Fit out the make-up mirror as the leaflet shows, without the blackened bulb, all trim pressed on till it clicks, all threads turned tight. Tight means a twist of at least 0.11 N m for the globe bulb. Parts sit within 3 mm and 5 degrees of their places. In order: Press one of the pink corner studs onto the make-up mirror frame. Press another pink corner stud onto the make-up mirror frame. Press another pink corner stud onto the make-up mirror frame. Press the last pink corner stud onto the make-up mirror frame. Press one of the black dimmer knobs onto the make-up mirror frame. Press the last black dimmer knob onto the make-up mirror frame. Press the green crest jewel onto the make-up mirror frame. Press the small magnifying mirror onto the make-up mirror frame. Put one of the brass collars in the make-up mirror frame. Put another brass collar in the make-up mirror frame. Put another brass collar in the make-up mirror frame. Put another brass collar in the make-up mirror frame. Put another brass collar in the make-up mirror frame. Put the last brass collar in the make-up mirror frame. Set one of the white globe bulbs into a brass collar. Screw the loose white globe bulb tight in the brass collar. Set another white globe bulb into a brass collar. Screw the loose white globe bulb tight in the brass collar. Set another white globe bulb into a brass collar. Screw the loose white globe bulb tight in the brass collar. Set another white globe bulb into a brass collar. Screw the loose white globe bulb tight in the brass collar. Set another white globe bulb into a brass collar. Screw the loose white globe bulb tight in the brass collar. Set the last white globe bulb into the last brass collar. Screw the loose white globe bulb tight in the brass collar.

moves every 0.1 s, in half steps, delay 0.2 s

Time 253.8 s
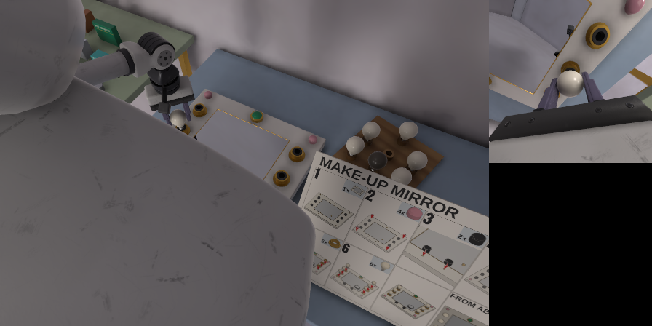C556 R445678404500600500402500480043e387599338

R501502497500586500500
R501502497498552501500
R501502497498520501500
hold
hold
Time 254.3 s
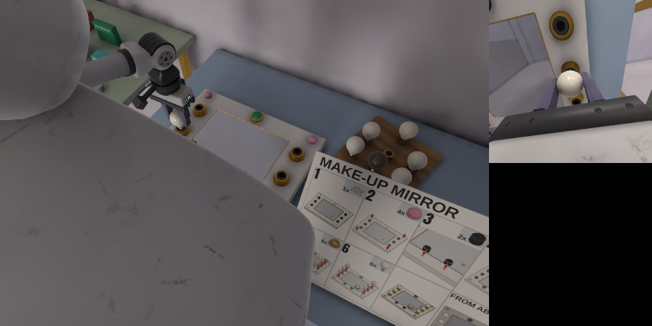C556 R445678404500600500413500550043e387600338

R500500500500500500500
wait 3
R500500500500498500510
R499502498500494500500
R499502498500484500500
R499502498500470500500
R500500500500448500500
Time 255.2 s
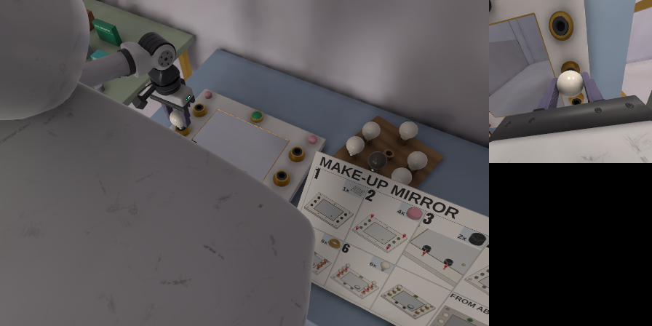C556 R445678403500600500411500546053e387600338

R500500500500428500500
R500500500500408500500
R500500500500394500500
R500500500500386500500
R500500500502386499500e499506498
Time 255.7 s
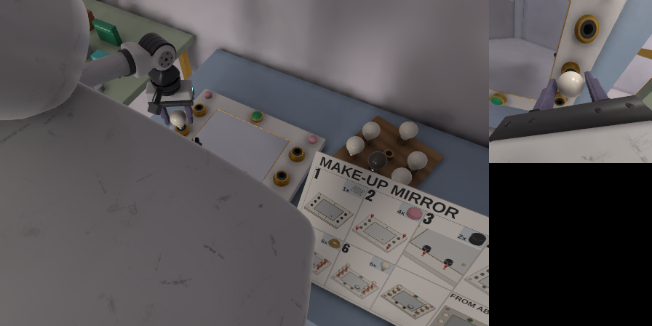C556 R445678403500600500402500478053e387599338

R500500500502386499500
R500500500501386497500
R500500500499386498500
R500500500500386500500
R500500500500386500500
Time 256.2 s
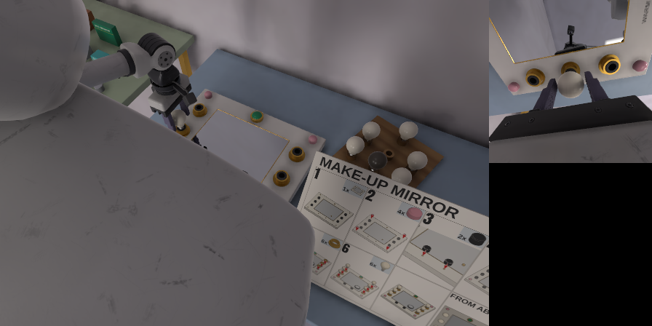C556 R445678404500600500460500408053e387599337

R500500500500386500500
R500500500502386499500e499504498
R500500500502386499500
R500500500502386499500
R500500500500386500500
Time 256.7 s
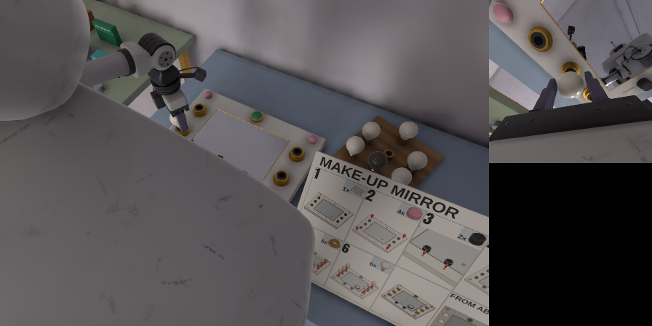C556 R445678404500600500567500426053e387599337

R502500499499386498500
R500500500501386497500
R500500500502386499500e499502498
R500500500500386500500
R500500500500386500500
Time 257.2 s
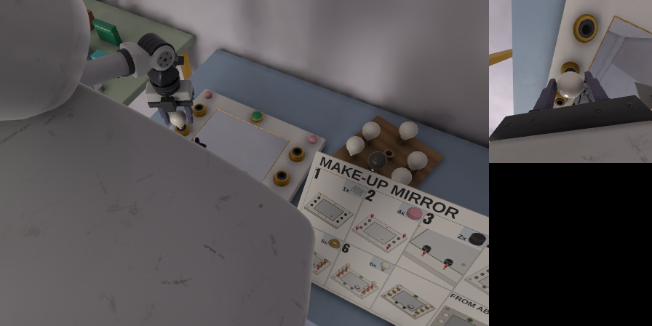C556 R445678403500600501598499521053e387598337

R500502500500390500500
R500500500500412500500
R500500500500440500500
R500500500500468500500
hold
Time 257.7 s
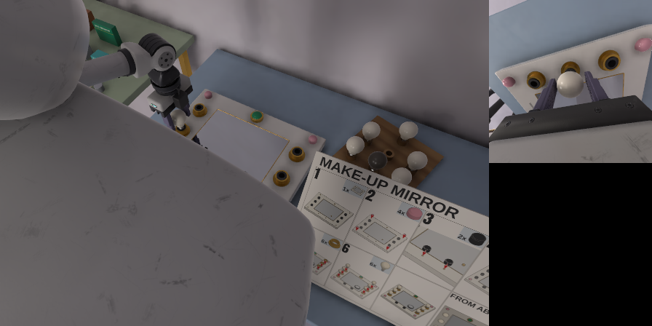C556 R445678403500600500552500585053e388597338

hold
hold
R500500500500502500487
R501500502500504500500
R501500502500516500500
R500500500500530500500
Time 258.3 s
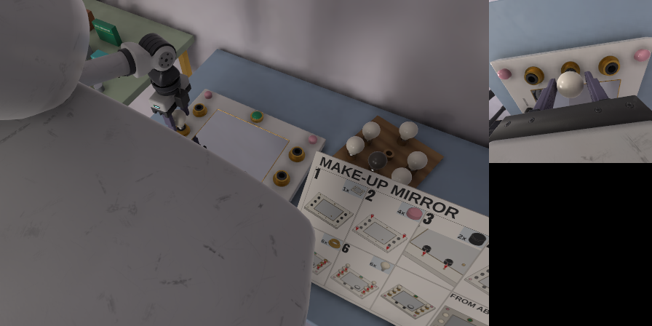C556 R445678404500600500545500589053e388597338

R500500500500552500500
R501500502500572500500e495508496
R501500502500592500500
R501500502500606500496
R501500502500614500500
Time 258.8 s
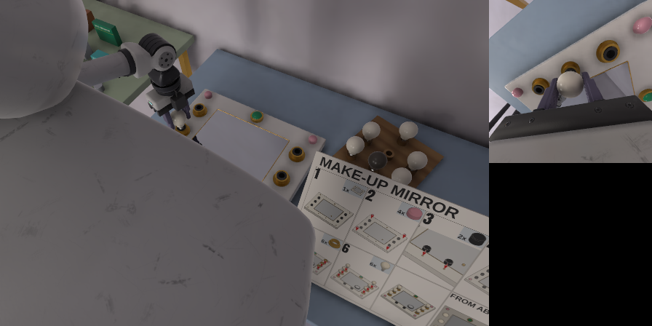C556 R445679403500600500579500561043e387598338

R501500502500614500500
R501500502500614500500
R501500502500614500500e500508500
R501500502500616500500
R501500502500616500500
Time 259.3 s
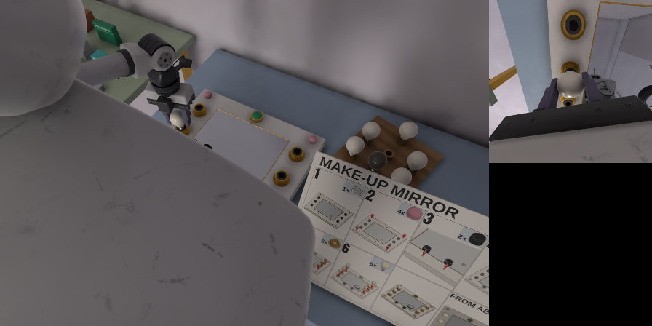C556 R445679403500600500593500464043e387598338

R501500502501614502500
R501500502501614502500
R501500502500614500500
R501500502500614500500
R503500501500616500500
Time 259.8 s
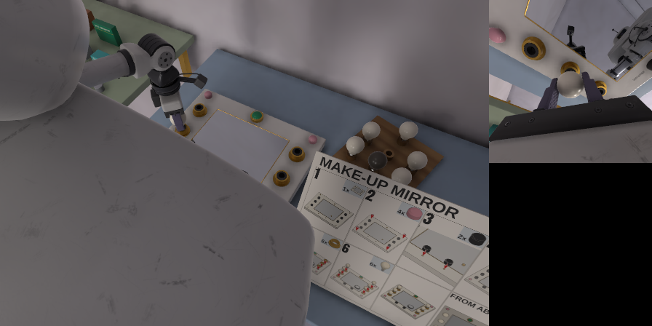C556 R445679403500600500516500401043e387599338

R503500501500616500500e501504502
R503500501500614500500
R501500502500614500500
R501500502501614502500
R500500500501614502500
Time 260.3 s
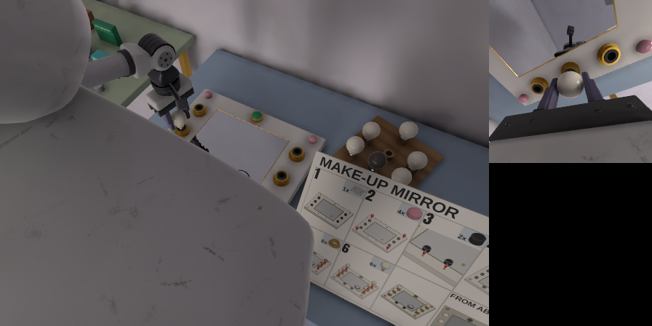C556 R445679404500600499423500436043e387599338

R500500500501616502500
R500500500498610501500
R500500500499580503500
R500500500501548502500e502504503
R500500500501522502500
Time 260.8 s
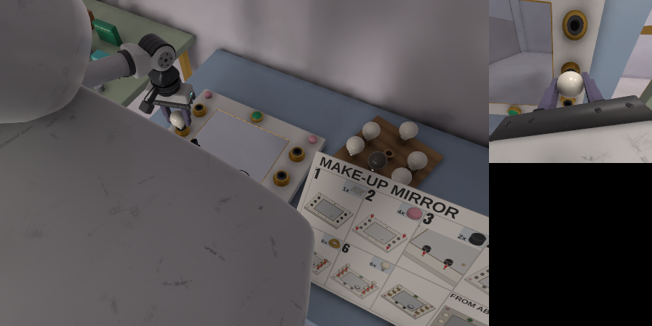C556 R445679404500600500407500536043e387599338

hold
hold
R500500500500498500510
R500500500500496500500
R500500500501486502500
R500500500500470500500
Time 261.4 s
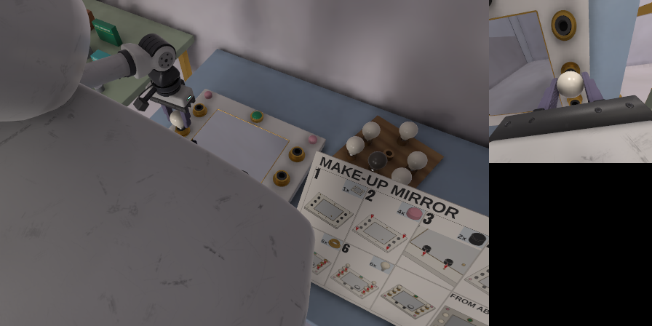C556 R445679404500600500410500544043e387600338

R500500500500448500500
R500500500500426500500
R500500500500408500500
R500500500500394500500e501502502
R500500500500388500500
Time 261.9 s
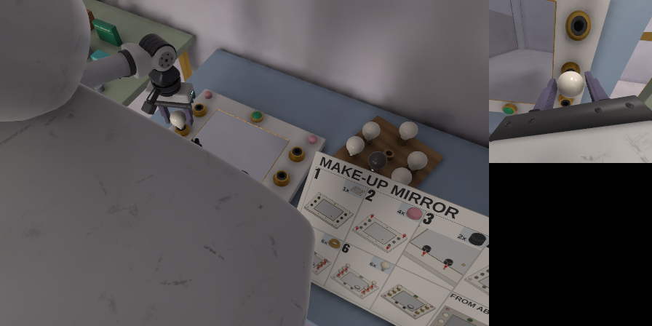C556 R445679404500600500400500509053e387599338

R500500500502386499500
R500500500502386499500
R500500500500386500500e500502500
R500500500499386498500
R500500500501386497500
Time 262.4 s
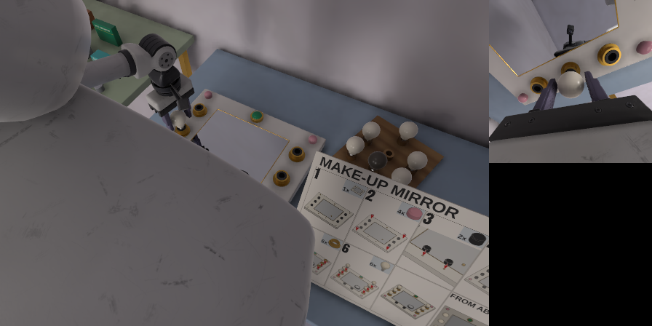C556 R445679404500600500439500421053e387599338

R500500500502386499500
R500500500500386500500e501500502
R501500502500386500500
R500500500500386500500
R500500500502386499500e500500500
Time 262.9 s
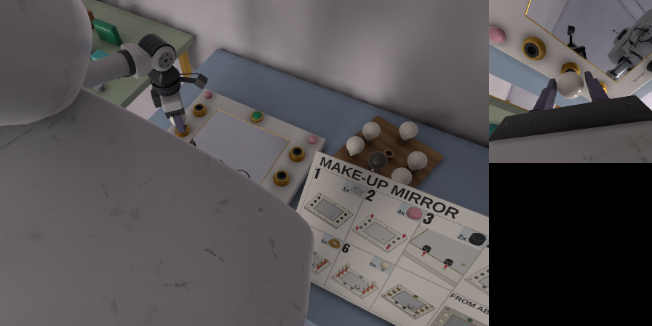C556 R445679404500600500537500407053e387599338

R500500500502386499500
R500500500502384499500
R500500500500386500500
R500500500500386500500e501502502
R500500500499386498500
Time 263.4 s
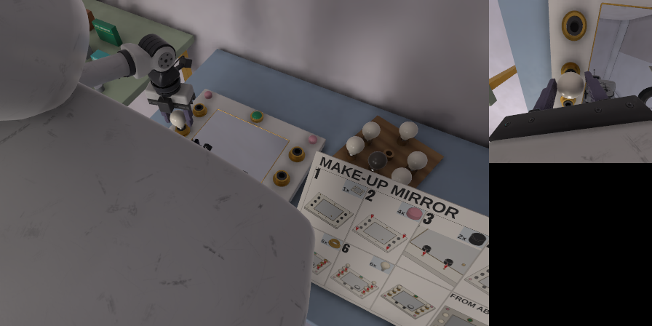C556 R445679404500600500599500486053e387599338

R500500500501386497500
R500500500502390499500
R500500500500408500500
R500500500500434500500
R500500500500464500500e501502502
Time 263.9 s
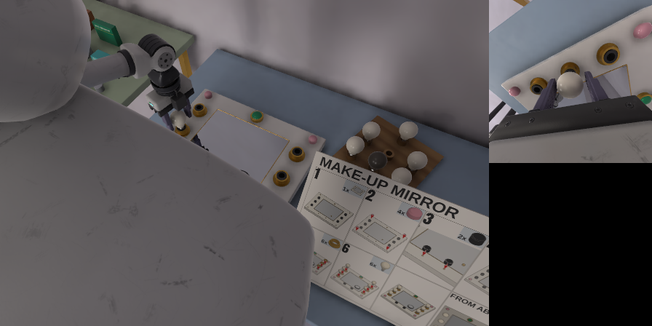C556 R445679404500600501556499583053e387598338

hold
hold
hold
R500500500500500500487
R500500500500504500500
R500500500500516500500
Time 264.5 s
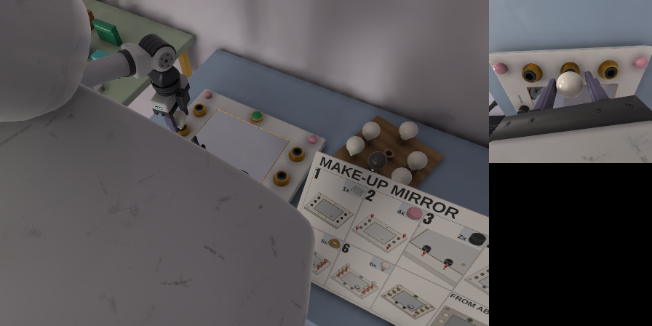C556 R445679404500600500536500593053e387598338

R500500500500530500500
R500500500500552500500
R501500502500572500500
R501500502500592500500
R501500502501606502496
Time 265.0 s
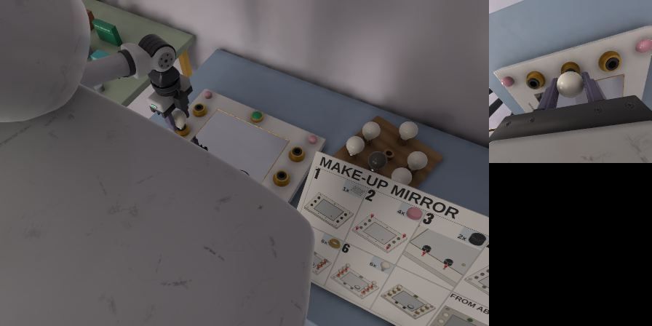C556 R445679403500600500567500574044e387598338

R501500502501614502500e500506500
R501500502500614500500
R501500502498614501500
R501500502501614502500
R501500502501614502500
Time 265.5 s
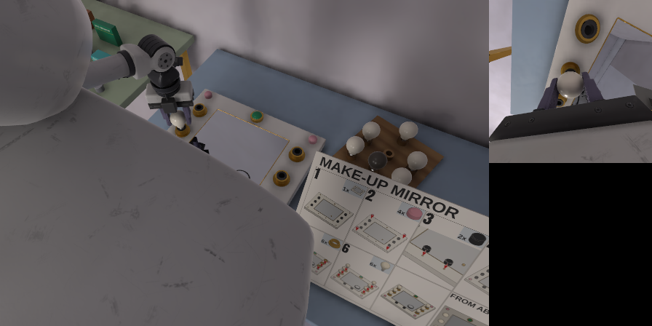C556 R445679403501600500599499483043e387599338

R501500502501614502500
R501500502501616502500
R501500502501616502500
R501500502501614502500
R501500502501614502500
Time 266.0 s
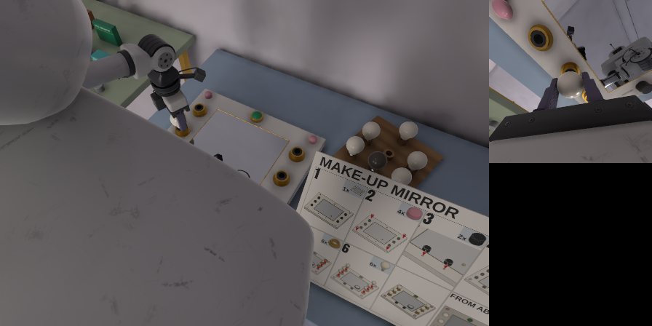C556 R445679403501600500535499406043e387599338

R501500502500614500500
R501500502500614500500e497510499
R501500502500614500500
R501500502500614500500
R501500502500614500500
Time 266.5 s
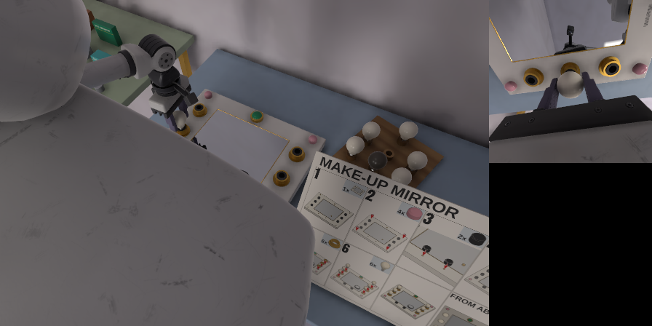C556 R445679403500600499437500422043e387600338

R501500502501614502500
R501500502501614502500
R501500502500612500500
R501500502498592501500
R501500502501564502500e500504500
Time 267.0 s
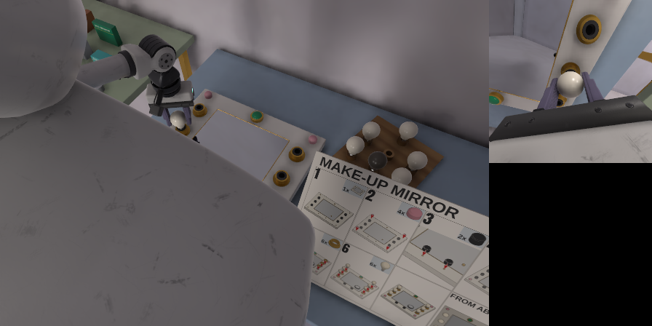C556 R445680403500600500401500514043e387600338

R501500502501534502500
hold
hold
hold
R501500502500498500510
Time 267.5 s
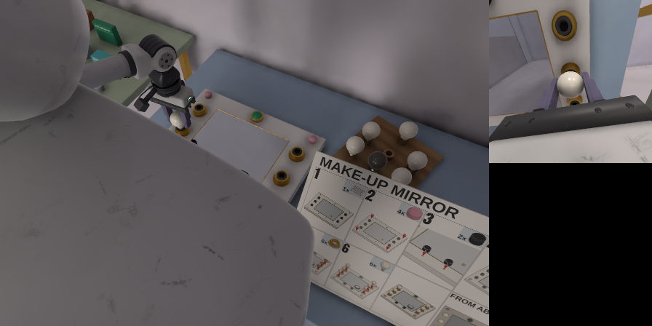C556 R445680403500600499410500544043e387600338

R501500502500496500500
R501500502501484502500
R500500500501470502500
R499500498500448500500
R499500498502428499500
R498500501502406499500
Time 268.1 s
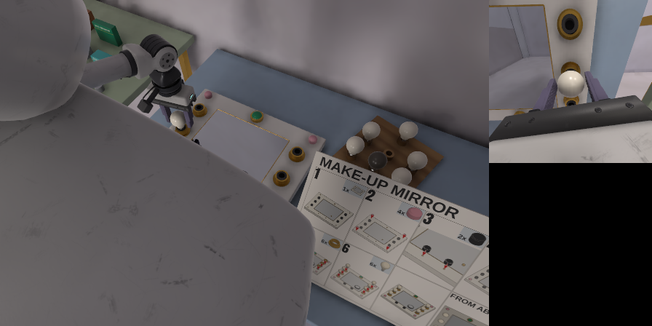C556 R445680404500600500403500523053e387600338

R500500500500394500500
R500500500499388498500e501502502
R500500500499386498500
R500500500502384499500
R500500500500386500500e500502500
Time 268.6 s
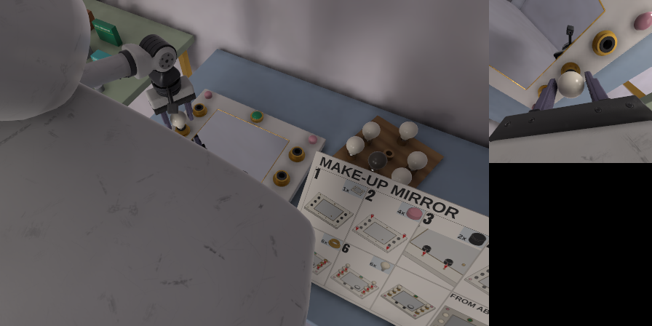C556 R445680404500600499424500435053e387600338

R500500500500386500500
R500500500500386500500
R500500500502386499500
R500500500502386499500e499504498
R500500500502386499500
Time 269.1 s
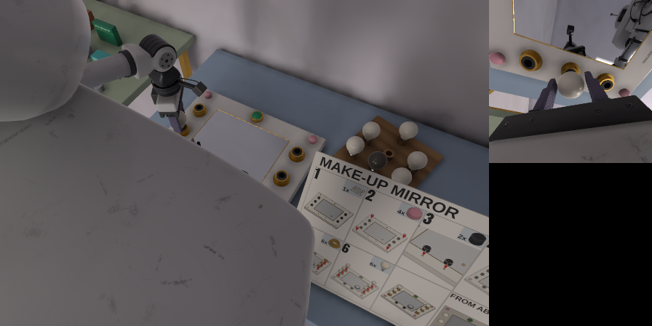C556 R445680404500600500519500402053e387599338

R500500500500386500500
R500500500500386500500
R500500500502386499500
R500500500502386499500e499502498
R500500500501386497500
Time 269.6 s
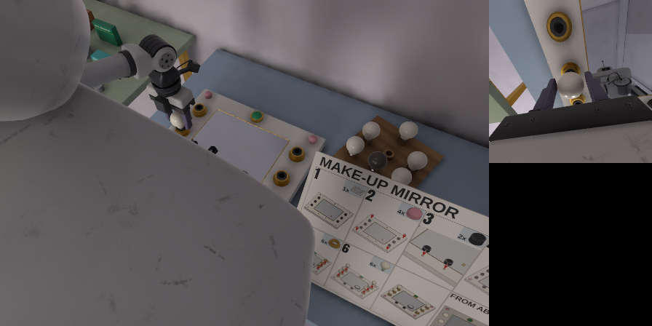C556 R445680404500600500594500467053e387599338

R501500502499386498500
R500500500500386500500
R500500500500386500500e501500502
R500500500502390499500
R500500500500408500500
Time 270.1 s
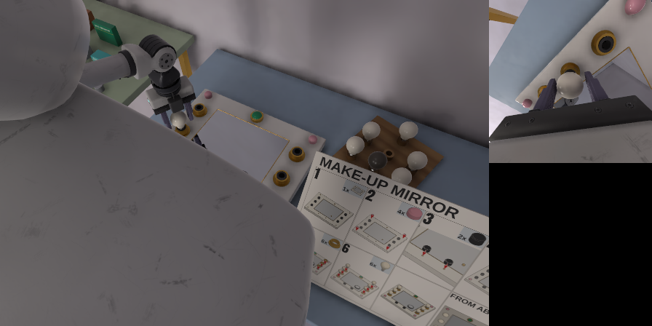C556 R445680404500600500583500556053e387599338

R500500500500432500500
R500500500500462500500
hold
hold
hold
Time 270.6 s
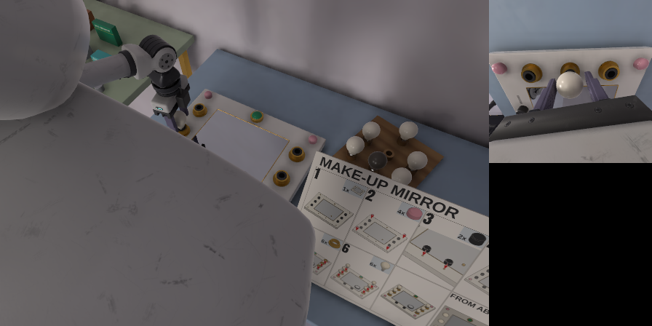C556 R445680404500600500534500594053e387599338

R500500500500502500487
R500500500500504500500
R500500500500514500500
R500500500500530500500
R501500502500552500500
R501500502500572500500e500506500
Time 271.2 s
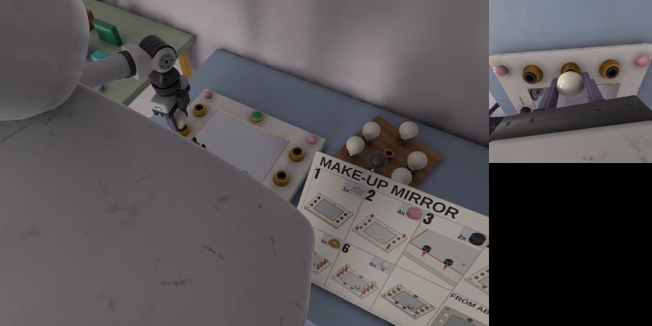C556 R445680403500600500544500590043e387599338

R500500500500592500496
R500500500500606500500
R500500500500614500500
R501500502500614500500
R501500502501614502500
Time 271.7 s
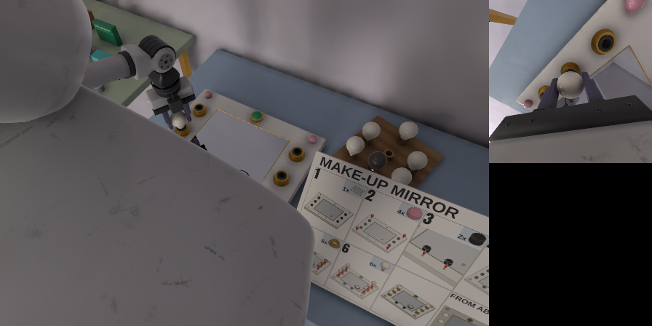C556 R445680403500600500593499536043e387599337

R501500502501614502500
R500500500501614502500
R500500500499614503500e498506501
R500500500499616503500
R501500502501616502500
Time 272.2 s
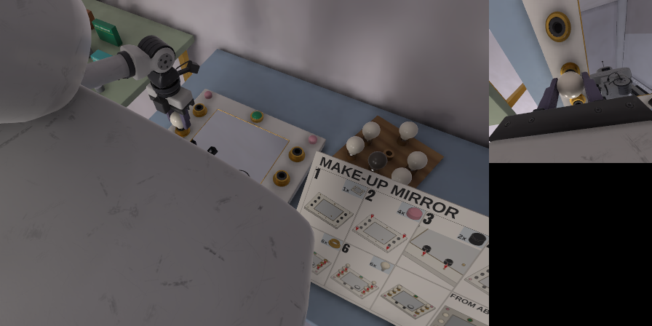C556 R445680403501600500572499430043e387600337

R501500502500614500500
R501500502500614500500
R500500500501614502500
R500500500501614502500e499506498
R501500502500614500500
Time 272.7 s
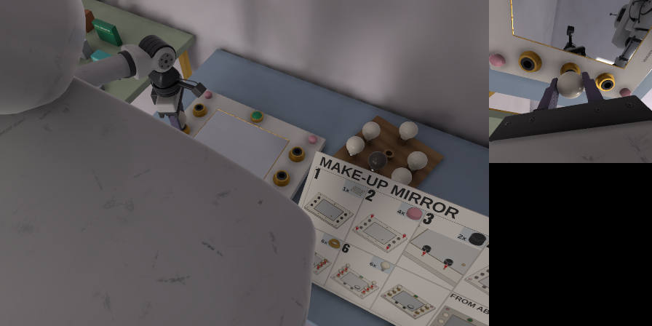C556 R445680403500600499475500403043e387599338

R501500502500614500500
R500500500500614500500
R500500500500608500500
R500500500500572500500
R500500500500532500500
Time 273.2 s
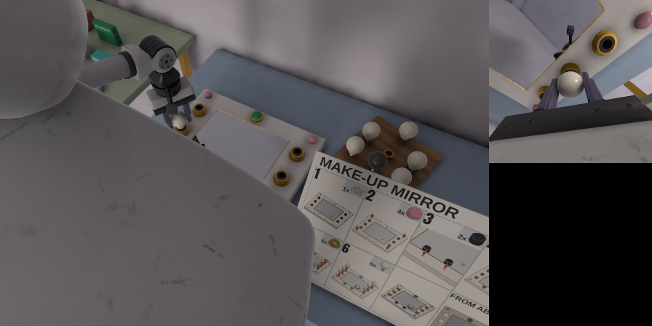C556 R445680403500600500405500470043e387600338

hold
hold
R500500500500502500518
hold
hold
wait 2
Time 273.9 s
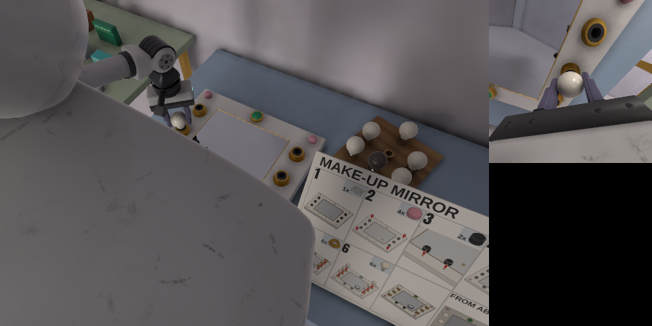C556 R445680403500600500401500483043e387600338

hold
R500498500
R500488500
R500474500500498500500
R502452499500486500500
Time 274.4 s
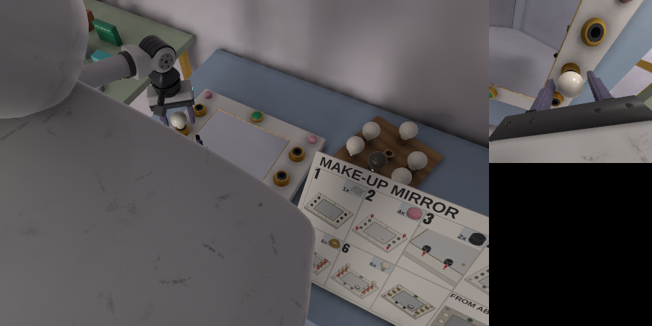C556 R445680403500600500401500484061e387600338

R509438499500474500500
R540442496500468500500
R574454494500468500500
R596474492500468500500
R603488492500466500500
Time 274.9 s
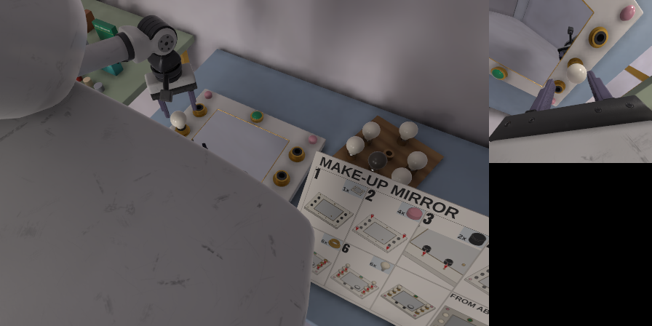C556 R453666403500600500407500463061e390592340

R608498492500466500500
R609500493500468500500
R610502490499468498500
R608502492499466498500
R608502492499466498500
